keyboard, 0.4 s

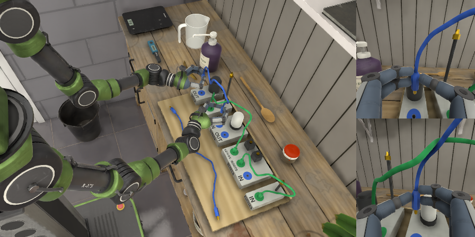R 206 921 720, 86 -7 51, 50 -8 -86, 10, tips 0 -14 129, 12 13 131, -12 13 131. L 136 921 906, 93 4 35, 35 5 -94, 9, tips 0 13 129, 12 -12 130, -12 -13 131. Base. Camera 1099, 1 81 58, 100 -2 0

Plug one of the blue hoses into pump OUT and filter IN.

R> d1 f42 x10 L> f42 w1 x9
